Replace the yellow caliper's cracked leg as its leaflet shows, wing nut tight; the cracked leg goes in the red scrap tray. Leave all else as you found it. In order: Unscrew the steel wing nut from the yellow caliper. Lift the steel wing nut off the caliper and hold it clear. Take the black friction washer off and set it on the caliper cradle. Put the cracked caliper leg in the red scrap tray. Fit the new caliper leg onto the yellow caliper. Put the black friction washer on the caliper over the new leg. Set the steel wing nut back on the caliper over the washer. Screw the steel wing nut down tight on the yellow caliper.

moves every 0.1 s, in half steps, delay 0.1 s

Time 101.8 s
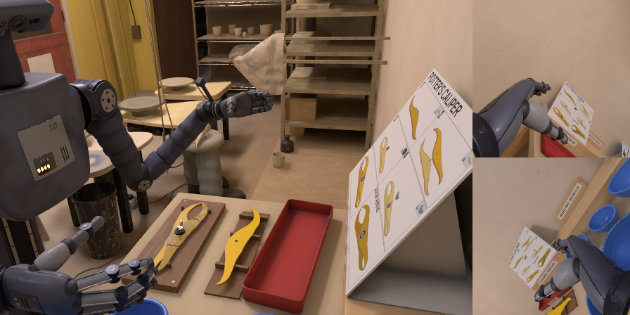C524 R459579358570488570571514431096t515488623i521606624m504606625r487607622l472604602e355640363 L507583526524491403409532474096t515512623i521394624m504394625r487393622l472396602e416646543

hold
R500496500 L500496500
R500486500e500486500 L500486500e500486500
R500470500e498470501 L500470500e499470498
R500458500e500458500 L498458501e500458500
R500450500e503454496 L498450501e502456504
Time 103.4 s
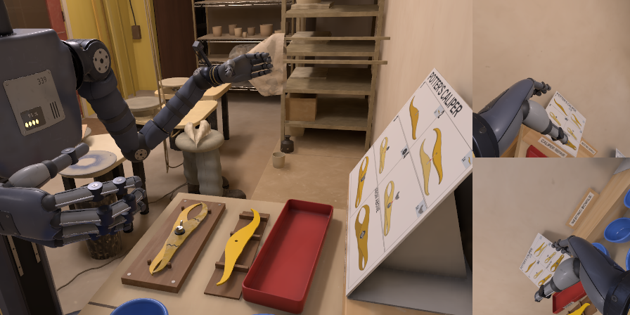C524 R459551358570488571571514431096t515488623i521606624m504606625r487607622l472604602e356613362 L507554526524491403409532474096t515512623i521394624m504394625r487393622l472396602e417620544

R500480500e494472510 L500480500e494470492
hold
hold
hold
hold
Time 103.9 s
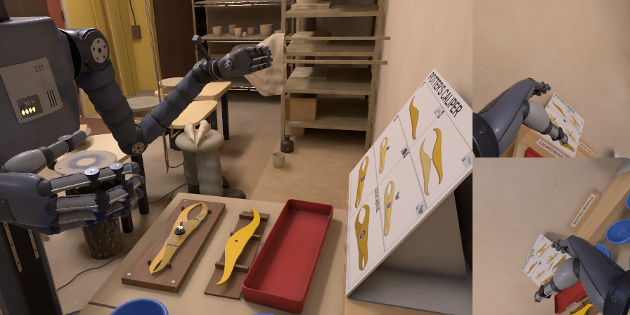C524 R459547358570488570571514431096t515488623i521606624m504606625r487607622l472604602e355608363 L507551526524490403409531474096t515512623i521394624m504394625r487393622l472396602e416614543

hold
Lt502499500i500498499
Lt527482502i501494497m500494499r500498500
Lt554452492i503477487m500480496r499489496l498497498
Lt556424473i505467478m500466488r497476488l495493495
Lt524412455i505467475m500467484r496472483l491486489
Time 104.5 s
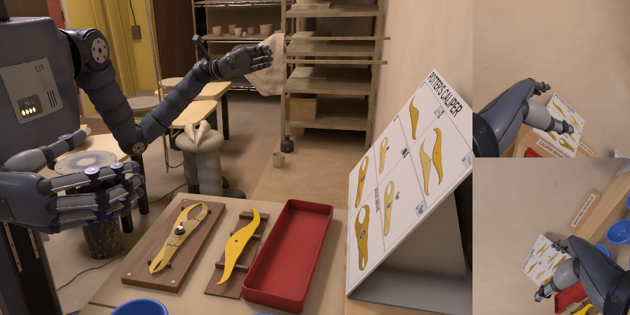C524 R459547358570488570571514431096t515488623i521606624m504606625r487607622l472604602e355608363 L507550526524491403409532474092t544494625i522389622m504386624r487389621l472395602e416614543

Lt488429459i503479480m501479486l490484486
Li501492491m501490491r498490492l493489489
Lt489487491i499500500m500494494r499495495l497496495
Lt497502503i495516514m499512509r500502501l499500499
Lt495517511i491546526m499558520r501531516l501514509
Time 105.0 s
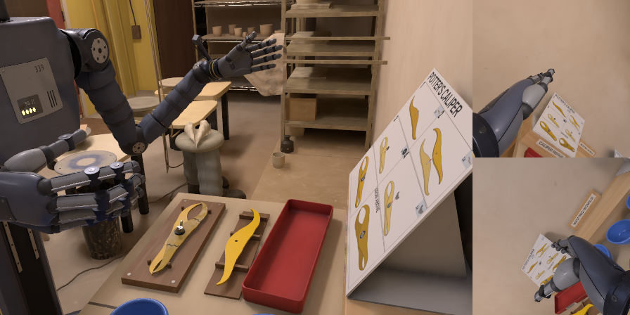C524 R459547358570488570571514431096t515488623i521606624m504606625r487607622l472604602e355608363 L507550526524491403409532474030t560399576i526360601m505350606r483360603l461381590e416614543

Lt485530512i493576523m501596495r504580508l508552512
Lt473541504i496568509m502585459r507592468l515576486
Lt470538494i499541499m502545454r506562448l514560460
Lt479526493i501518496m501511474r503520458l511526461
Lt489512495i501509498m501502493l504503481
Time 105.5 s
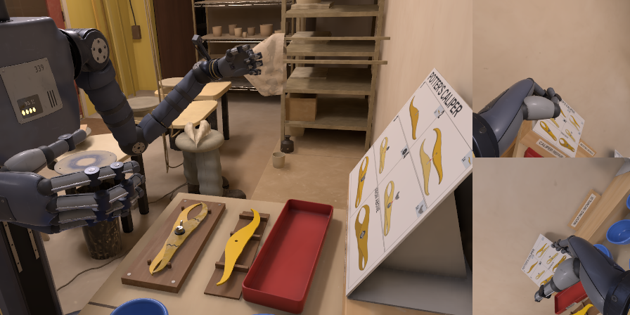C524 R459547358570488570571514431096t515488623i521606624m504606625r487607622l472604602e355608363 L507550526524491403409532474000t534441586i517443627m505455584r490458582l474458581e416614543

Lt496504498m500501495r500500496l501501494
Lt497504499i500504499m500500496l500499496
Ri498500500m500487500r500495501 Lt498502499i500502499
Ri496500500m500461491r500472499l501485506 Lt498502499i500501500
Ri495500500m501444468r501440477l505454502 Lt499501500
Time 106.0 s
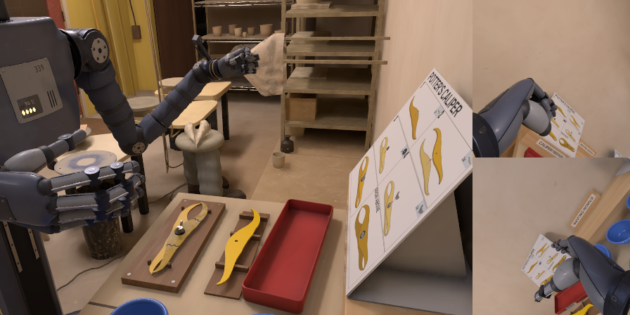C524 R459547358570488570571514431096t515488623i521606624m504603625r487606622l472604602e355608363 L507550526524491403409532474000t522455580i517452624m506456574r490460566l478461560e416614543

Rm502454454r502442452l507437477
Ri498500500m502478460r505467448l506454454
Rr502493468l504483460
Rr500500489l501499481
Rr500500497l500501494
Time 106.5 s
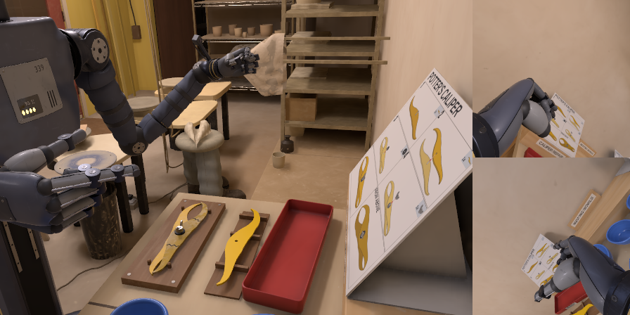C524 R459547358570488570571514431072t515488623i516605624m506544576r490540569l478538567e355608363 L507550526524491403409532474000t521456580i518454624m506456574r490460566l478461559e416614543

R501498502r500500499l501500496
R502494508504498498500
R503486519513492495500e503498496
R506478535524484495500e503496492
R506468548535476494500e507496492
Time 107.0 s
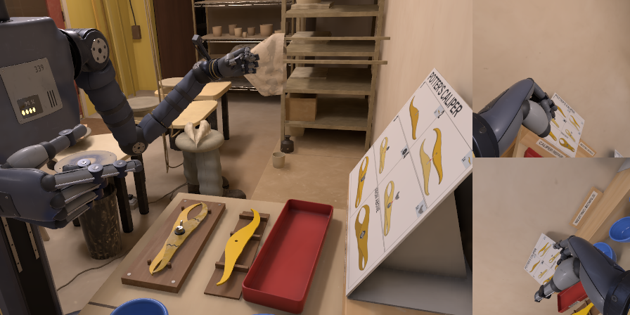C524 R460545360568484572573515434072t515488623i515606624m506544574r490540566l479539560e356608363 L507550526524491403409532474000t521456580i518454624m506456574r490460566l478461559e416614543

R506458560547470492500e509494491
R503452568557464493500e511494490
R501448573569456499500e514492488
R499448572579450505500e515490486
R497452569587444512500e514490484
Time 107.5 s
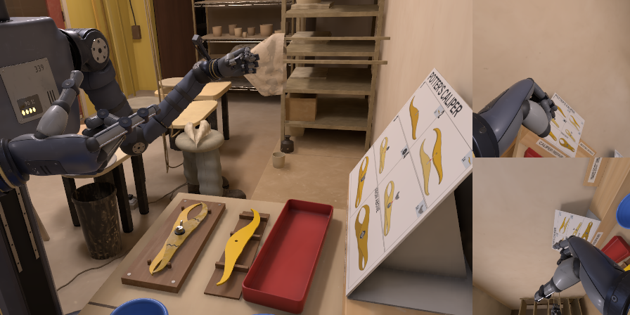C524 R460532377543445571590535472072t515488623i515606624m506544574r490540566l479539560e359606360 L507550526524491403409532474000t521456580i518454624m506456574r490460566l478461559e416614543

R500460563596436521500e516490483
R507470557601432532500e519488484
R513486552602430542500e519486484
R523504549603428553500e516486483
R531524547604426564500e516484483
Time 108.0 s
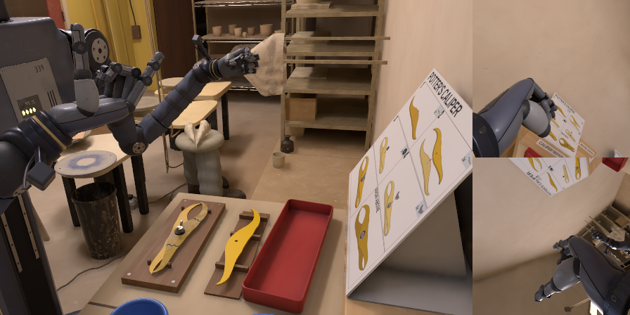C524 R461521392534408520568539562072t515488623i515606624m506544574r490540566l479539560e364602355 L507550526524491403409532474000t521456580i518454624m506456574r490460566l478461559e416614543

R535544552604428573500
R536566558601434581500
R532586564597440585500
R524602569590446589500
R512610572585452592500e512478478
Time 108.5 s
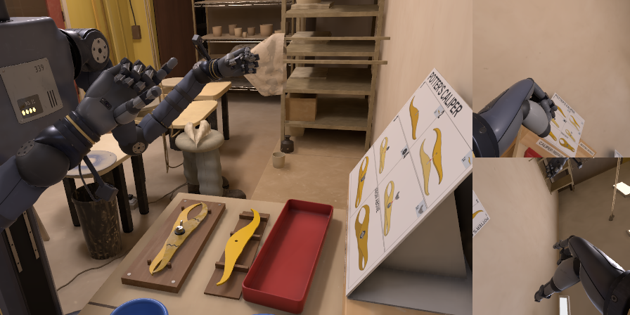C524 R472538405589457484505474597072t515488623i515606624m506544574r490540566l479539560e368599351 L507550526524491403409532474000t521456580i518454624m506456574r490460566l478461559e416614543

R498614571576460594500
R484614566567470589500
R472608564559476585500e506484486
R464598557549482578500e509478482
R462586544538488570500e508482485
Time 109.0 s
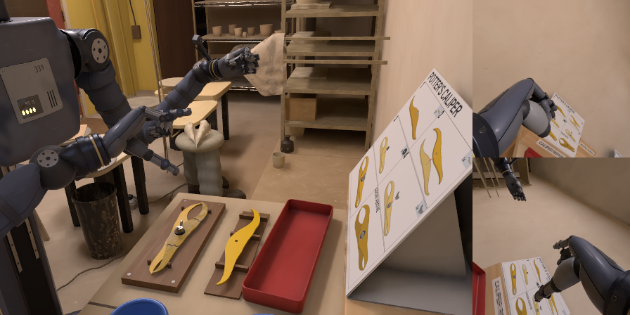C524 R471572426590541516524424561072t515488623i515606624m506544574r490540566l479539560e370595348 L507550526524491403409532474000t521456580i518454624m506456574r490460566l478461559e416614543

R462572535530492559500e505488488
R464554527522496547500e504488491
R471538519515498535500e504490494
R483522511508498521500e503494496
R494510505503500510500e505496497
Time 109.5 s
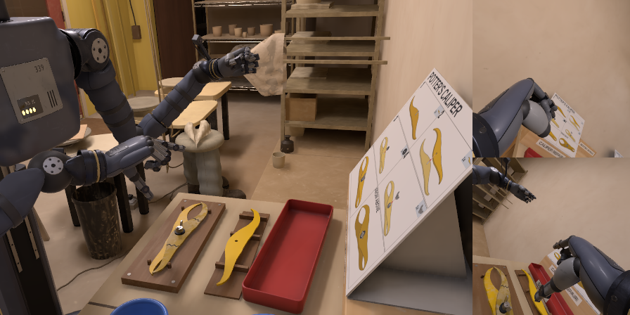C524 R460591436558573537559431543072t515488623i515606624m506544574r490540566l479539560e371592345 L507550526524491403409532474000t521456580i518454624m506456574r490460566l478461559e416614543

R498502501501500502500e502498499
R500498500
hold
hold
hold
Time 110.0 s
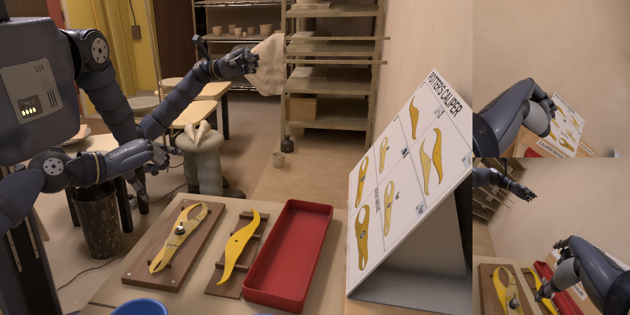C524 R459592436555574538561433542072t515488623i515606624m506544574r490540566l479539560e371591345 L507550526524491403409532474000t521456580i518454624m506456574r490460566l478461559e416614543

L487516482509502491500
L469536462520506483500
L455552442529508474500
L448560432534510469500
L445566427537510468500e448514468
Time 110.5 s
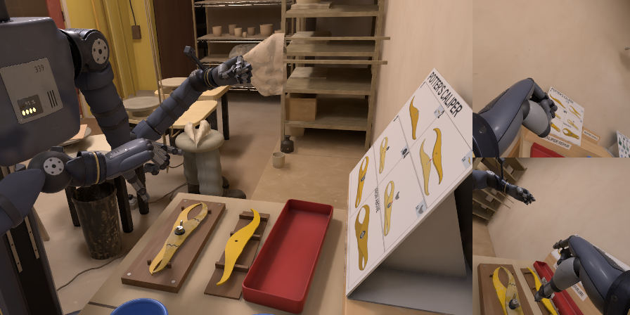C524 R459592437555574538561433542072t515488623i515606624m506544574r490540566l479539560e371591345 L500560516519504402414548485000t521456580i518454624m506456574r490460566l478461559e411617538

L444568425539510467500e429500507
R500500500 L442568426539512467500e422490528
L441568427539512467500e429488524
L442568426538510465500e436486524
L444566425538510465500e440486519
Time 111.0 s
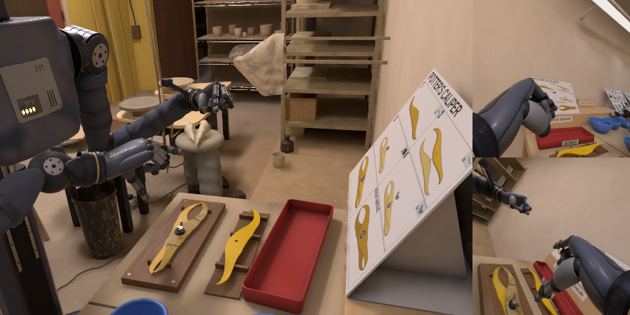C524 R459592437555574538561433542072t515488623i515606624m506544574r490540566l479539560e371591345 L484579496516534407433573515000t521456580i518454624m506456574r490460566l478461559e393617538

L444564430537510468500e449482523
L446560433535510471500e454482519
L451556439531510473500e463480525
L456552444529508474500e469484518
L461546450527506478500
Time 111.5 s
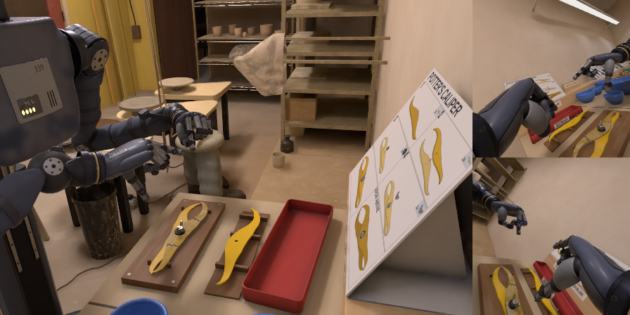C524 R459592436555574538561433542072t515488623i515606624m506544574r490540566l479539560e371591345 L470597478521557420459579545000t521456580i518454624m506456574r490460566l478461559e379612543

L466540455523506479500
L469536460520506483500e483490506
L473528469515504486500e490484525
L485516483509502491500e497488521
L496506496504502498500e502496508
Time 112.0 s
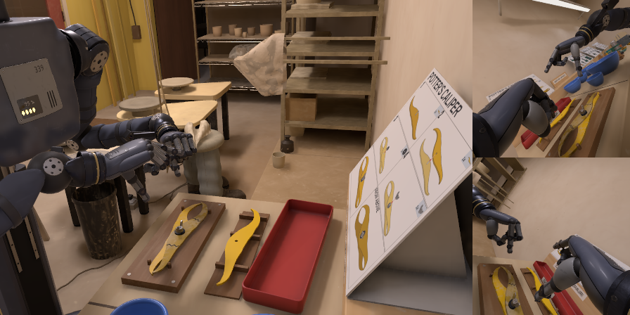C524 R459592436555574538561433542072t515488623i515606624m506544574r490540566l479539560e371591345 L462607468529567431474575561000t521456580i518454624m506456574r490460566l478461559e373609546

hold
hold
R503514501494502510500 L504508496500512500500
R505526502489506519500 L509516491503524501500
R509536504486508525500 L512522489503530501500
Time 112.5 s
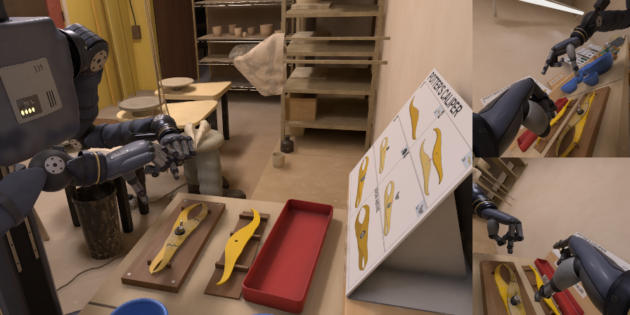C524 R459594436552578535565437543072t515488623i515606624m506544574r490540566l479539560e372591345 L462609466524567430479574564000t521456580i518454624m506456574r490460566l478461559e376609547

R509540504485510528500 L513524487503534501500
R508542503484510530500 L512526485504536500500
R507542501484510530500 L511524486504536500500
R507542501484508530500 L512524487503536501500
R508542503483508529500 L513524487503534501500
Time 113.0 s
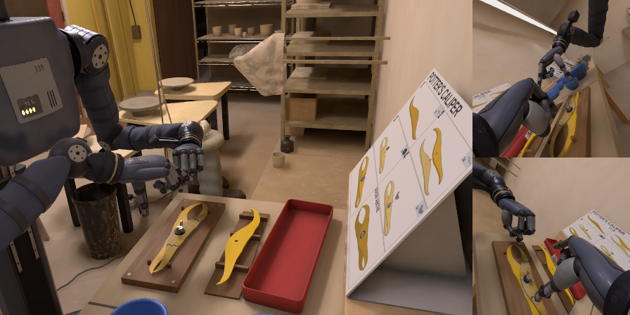C524 R461606436531593519582463543072t515488623i515606624m506544574r490540566l479539560e384592349 L464615463501570428500572570000t521456580i518454624m506456574r490460566l478461559e397612550

R508540503485508528500 L513526487504532500500
R506538504487508527500 L511528486504528500500
R505532502487508522500 L505532484503522501500
R505528502488508520500 L501534484503514501500
R505524502490506516500 L497534486502506499500
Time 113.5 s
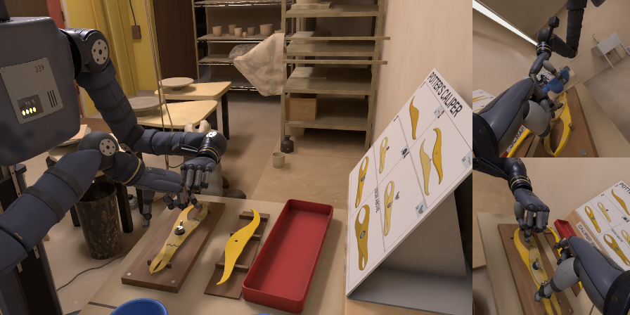C524 R462617436508600505591491540072t515488623i515606624m506544574r490540566l479539560e396593356 L466624459482571432518570569000t521456580i518454624m506456574r490460566l478461559e414613546

R504520503493504513500 L496530488
R503510501496502509500 L496516493
R500502500 L498504496500500500500
hold
L500500500
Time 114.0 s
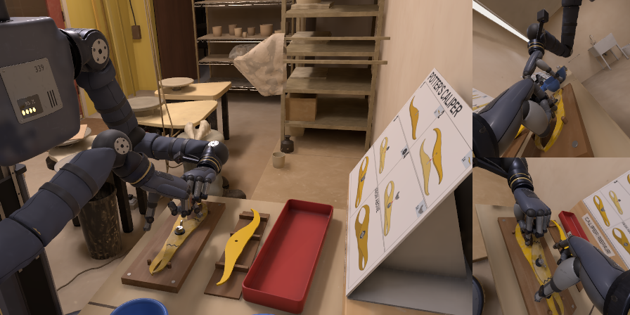C524 R462621437499600500593501538072t515488623i515606624m506544574r490540566l479539560e400593360 L465629457481572433519570569000t521456580i518454624m506456574r490460566l478461559e415614544

R500502500t500504501i500496501 L500502500
R499512498t500512501i500489501 L499508498
R497520499i500488501 L496514497
R497524499t500513500i500487500 L496514497
R496520502t500512500i500487500 L499510498
R496512515499498498500t500513500i500487500e503504505 Li499499500
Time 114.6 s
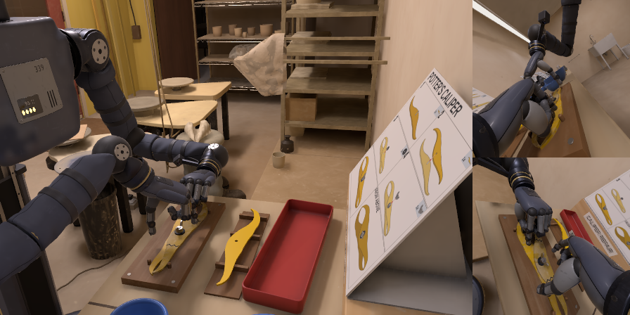C524 R462624436500600500593500538052t515501624i515592625m506544574r490540566l479539560e399595360 L465631456481572433519570569000t521456580i518453624m506456574r490460566l478461559e415614543

R492504529499496498500t500514500i500487500 L499508498
R477500525500494500500t500503500i500497500
R460500514500494500500t500506500i500494500m500500498r500501498l500501498 Li500498501
R456500493502494499500t500502500i500499500m499500500r500501500l500501500
R465500475502494499500t500503500i500499500m500500501
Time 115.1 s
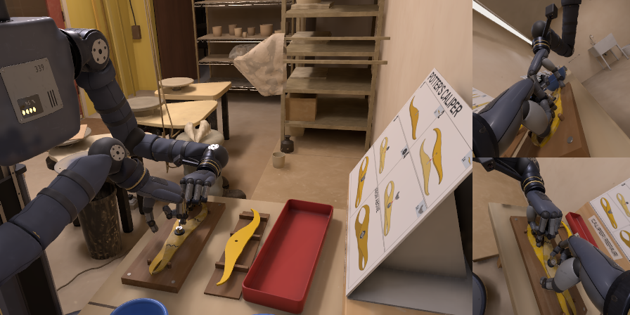C524 R457626441501600499591500541032t515515624i515580625m506544574r490540566l479539559e398596361 L465631456481571433519570569000t521456580i517452625m506456574r490460566l478461559e415614543

R488500463500494500500t500499500i500498500m500500501r500500501l500499501 Li499500500
R511500459499494503500t500504499i500492499m500500499r500500499l500500499 Li500501500
R534500465501496502500t501508499i501488499m500500497r500500497l500500497
R549500477500496500500t501511498i501487498m500500497l501500497
R550500497500496500500t500510499i500491499m500500497r500500497l501500497 Li500502499
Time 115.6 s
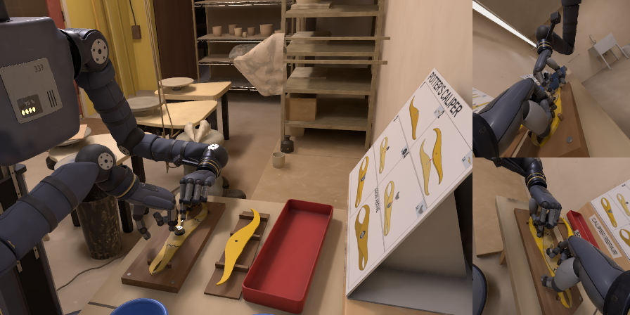C524 R455626434500600500589499546022t515521624i516572625m506544573r490541565l479539558e393593354 L465631456481572433519570569000t521456580i517451625m506456574r490460566l478461559e415614543

R542500517500496500500t499495501i498508501m500500502r500500502l500500502
R521500532500496500500i497514503m500500502r500500502l500500502 Li500502499
R498500537500496500500i497518503 Li500504499
R473500531500494500500i498513501m500500502r500500502l500500501 Li500503499
R458500519500494500500i500507500e492504497 Li501505499
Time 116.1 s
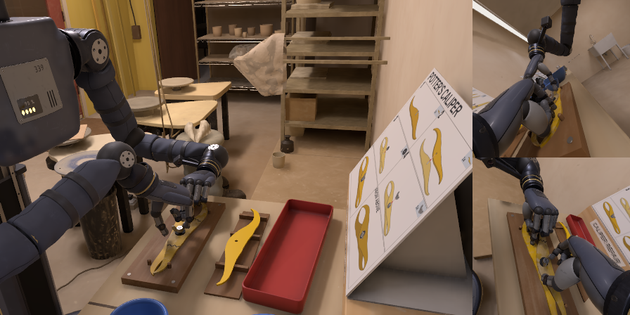C524 R462626438500600500587500550024t515520624i514575626m506544573r490541565l479539559e399593358 L465631456481572433519570569000t521456580i517451625m506456574r490460566l478461559e415614543

R454500498500494500500i501502500m500500501 Li500502499
R461500480500494500500i501497500
R481500467500494500500i501493500 Li500503499
R502500461500494500500i501491500
R527500464500496500500i501490499
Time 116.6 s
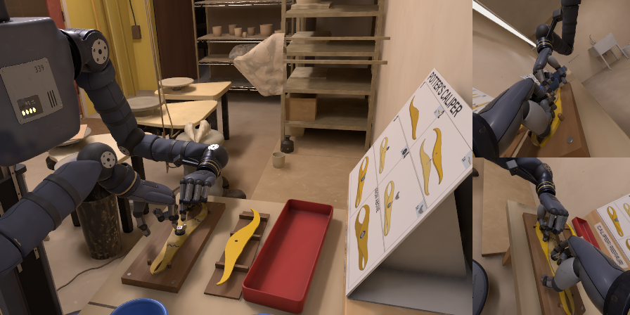C524 R453625437501600500584499555030t515519624i514584626m506544574r490541566l479539559e394592354 L465631456481572433519570569000t521456580i517451625m506456574r490460566l478461559e415614543

R545500473500496500500i500491499
R554500491500496500500i499494499
R548500511500496500500
R530500528500496500500i499502500
R507500537500494500500i499505501 Li500503499
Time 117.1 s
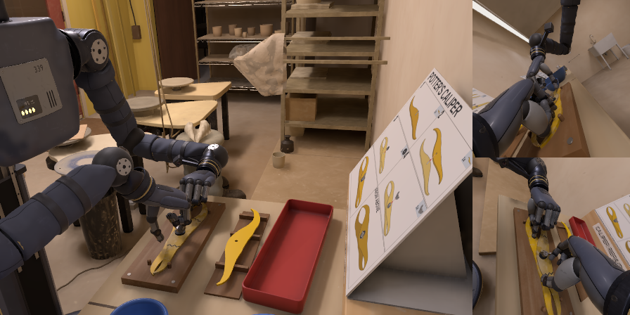C524 R462625433501600500581499559022t515519624i516568624m506543574r490541566l479539559e398589353 L465631456481572433519570569000t521456580i517452625m506456574r490460566l478461559e415614543

R481500534500494500500i499506501
R463500523500494500500i500506501
R453500504500494500500
R456500484
R473500469500496500500i501497500
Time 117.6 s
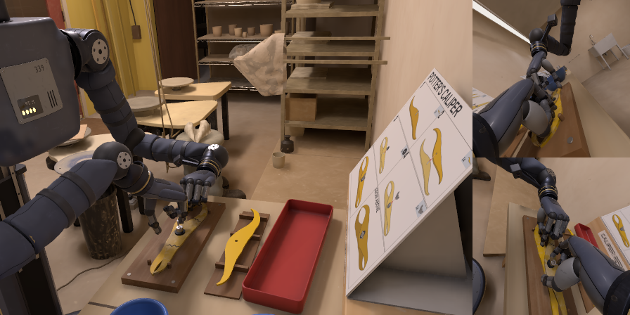C524 R457625439501600500577499563027t515519624i514578626m506544574r490541566l479539559e398591355 L465631456481571433519570569000t521456580i517452625m506456574r490460566l478461559e415614543

R494500461500494500500i501495500
R520500463501494502500 Li501504499
R539500471501494502500i500495499e514474488
R551500490500494500500
R551500508499496498500i499499500
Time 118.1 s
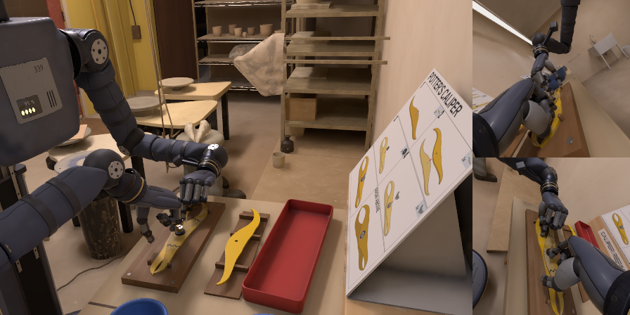C524 R457625432500600501574499567024t515519624i516573625m506544574r490541566l479539559e395586349 L465631456481572433519570569000t521456580i517452625m506456574r490460566l478461559e415614543

R536500527500496500500
R516500537500494500500i498504501
R489500535500494500500i499505500 Li500504499
R466500526500496500500i499505500
R454500507500494500500i500504500
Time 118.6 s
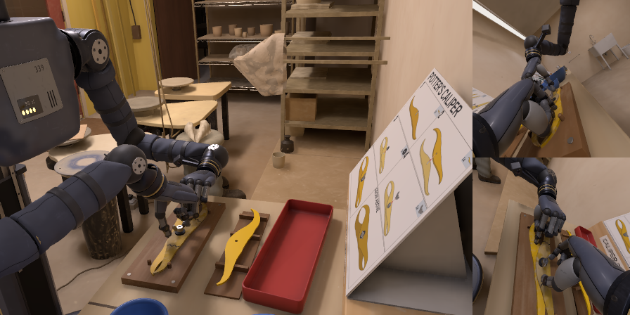C524 R463625438500600500570499571024t515519624i514572625m506544574r490541566l479539559e402586354 L465631456481571433519570569000t521456580i517452625m506456574r490460566l478461559e415614543

R455500491500494500500
R475500477500494500500 Li500503499
R494500471i501496500
R503500479i501494500
R504502489498498501500
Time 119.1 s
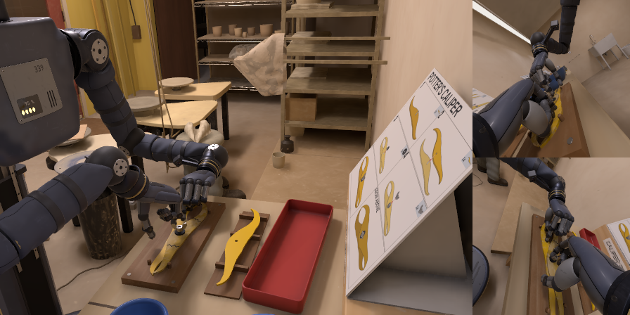C524 R455625435501600501567499574027t515519624i515579626m506544574r490541566l479539559e396586350 L465631456481571433519570569000t521456580i517452625m506456574r490460566l478461559e415614543

Ri500494500
R502500499500500500500i500495499
R503500496i500495499
R512500483500498500500
R523500470500496500500
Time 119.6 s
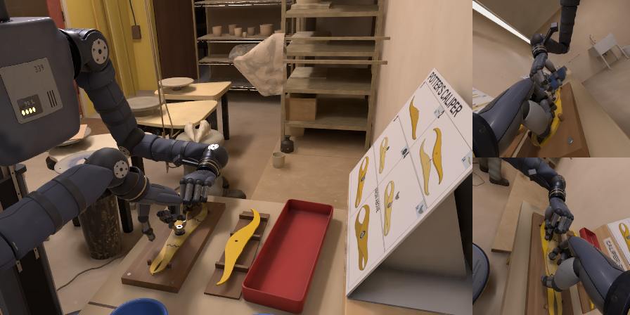C524 R455625434501600500566500575025t515519624i516574625m506544574r490541566l479539559e396585349 L465631456481571433519570569000t521456580i517452625m506456574r490460566l478461559e415614543

R540500482500496500500
R548500502500496500500i499499500
R540500522500496500500i498502501
R523500536500496500500i498505501
R497500538500494500500i498506501
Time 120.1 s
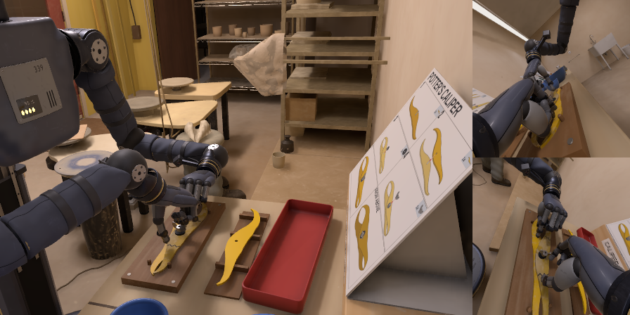C524 R464625433501600500563500578022t515519624i516568625m506543574r490541566l479539559e401583351 L465631456481572433519570569000t521456580i517452625m506456574r490460566l478461559e415614543

R474500529500494500500i499505500
R463500514500494500500i500504500
R465500502500494500500t500505500i501497500
R494500501t500504500i501495500r500500499
R524500508t501508499i502491499m500500497r500500497l500500498
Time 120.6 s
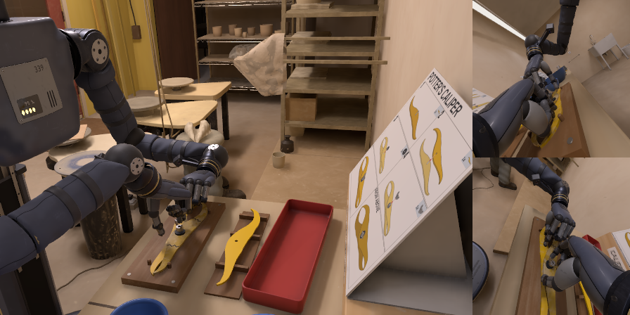C524 R459625439501600500559500581024t515520624i514574625m506544574r490541566l479539559e401585352 L465631456481572433519570569000t521456580i517452625m506456574r490460566l478461559e415614543

R532506511t500504500i500495500m499500500r499500500l500500501
R526514507t500503500i500496500m500500501l500500501
R514512502t499502500r500500501
R504504498t500503499i500496499m501500500l501500500
Rt500501500i500499500m500501500 Li500504498
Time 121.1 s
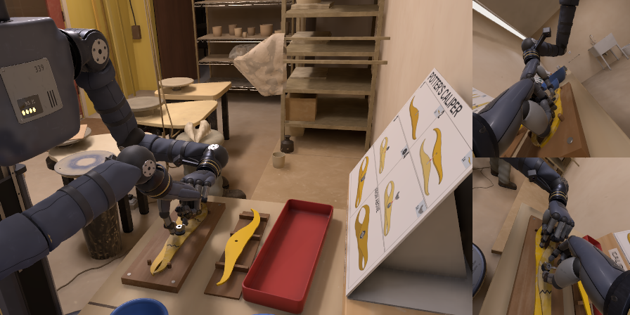C524 R464627440500600500558500581013t515527624i515566625m506543574r490540566l478539560e405585355 L465631456481571433519570569000t521456580i517452625m506456574r490460566l478461559e415614543

Rt500502500i500498500
Rt500500501m500500501
R502502499t500503500i500496500
R503504496t500504500 Li501505498
Rt500504500i500496500
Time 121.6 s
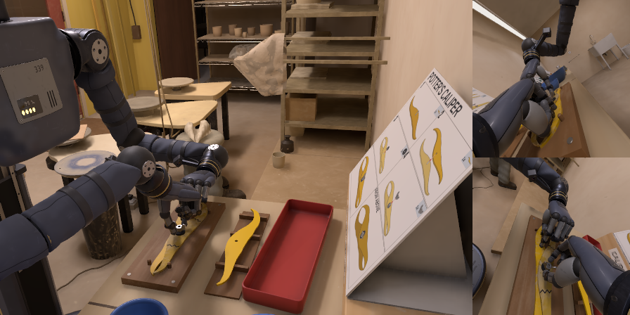C524 R464627440501600500558500581009t515529624i516563625m507544575r490540566l479539559e405585355 L465631456481572433519570569000t521456580i517451624m506456574r490460566l478461559e415614543

Rt500504500i500496500 Li501506498
Rt500503500i501496500
R500498500t500504500i500501500
R500492500t500502499i500497499m500500499
R500484500t501506498i501492497m500500498r500500498l500500499 Li501506498
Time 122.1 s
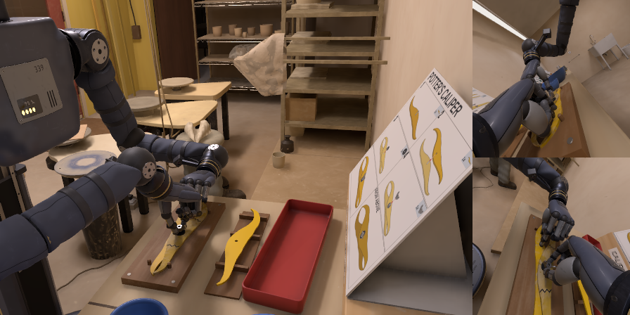C524 R464627440501600500558500581003t515534624i516560626m507543575r490540566l479539559e405585355 L465631456481571433519570569000t521456580i517452624m506456574r490460566l478461559e415614543

R500474500t501509497i502487496m500500497r500500497l500500497 Li501507498
R499468498t501510497m500500497 L500504500
R495468491m500500497r500500497l501500497e504480485 L501484506i501505498
R490474480501500502500t501511497i502490497m500500497r500500497 L502462513502498499500
R486476476m500500497l501501498 L505442518i500499500
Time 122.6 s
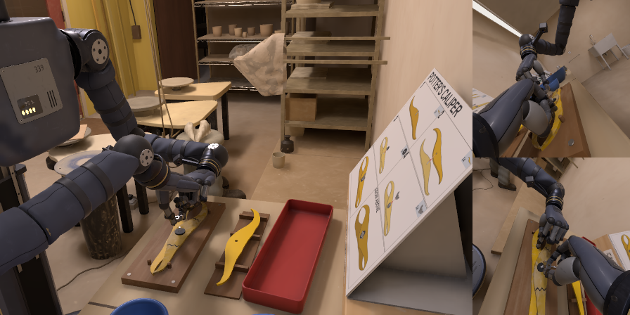C524 R464620439501600500558500581002t515534624i516558625m507544571r490540563l479539556e406582353 L465629456481572433519570569000t521456580i518456623m506456574r490460566l478461559e415614544

R481476476m500500497r500500497l500500498 L505434520i499496502
R482476478 L506436521i499495502
R487480479t501510497m500500497r500501497l500500498 L505448520i500498501
R494488488 L505470513i500499500
R497496495m500500497l500501498 L500490504
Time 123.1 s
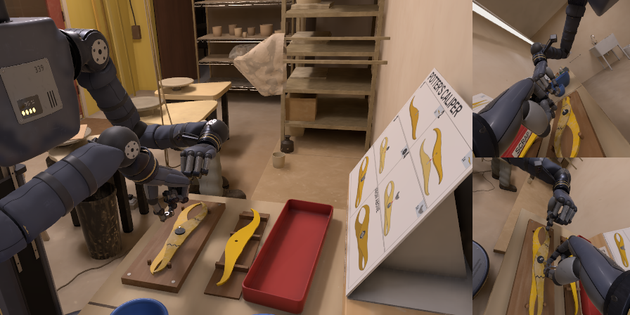C524 R460614433500600500558500581002t515535624i516559625m507544567r491540559l479540553e402578348 L467614462482572433519569570000t521456580i517452624m506456574r490460566l478461559e418611549

Rm500500497r499501498
L500500500
Li500501500
Rm500501499r500502499l500501499 Lt500499508i499493503
Lt498507527i497473504
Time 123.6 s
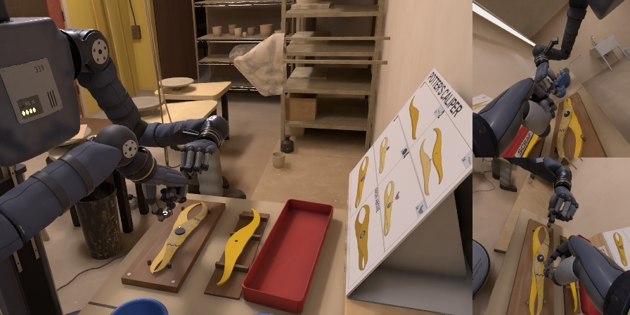C524 R459613432500600500558500581002t515535624i516559625m507544563r490542556l479541551e401578347 L467612462482572433519569570000t521456580i517452624m506456574r490460566l478461559e418610550

Lt496530542i498460503
Lt495553533i499452498l501500500
Lt496548515
Lt499526501i500479495
Lt500510498
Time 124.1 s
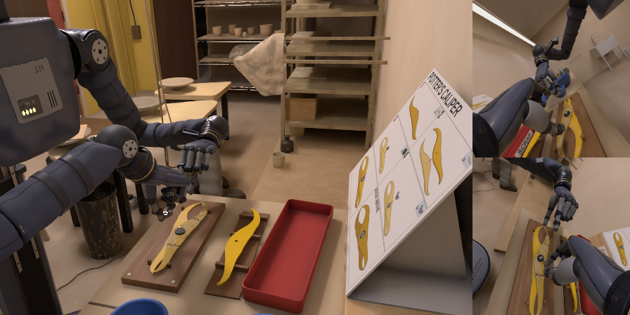C524 R459613432500600500558500581002t515535624i516559625m507545562r490543556l478542550e402578347 L467612462482572433519569570058t516502625i515402626m506456574r490460566l478461559e418610550

Lt500504499
hold
R504492489504496498500 L499500498503498501500t500488501i500508501
R512476467508490494500 L499500494506496499500t500484500i500512501
R519460444512484492500 L498500487513496498500t500486499i500512501
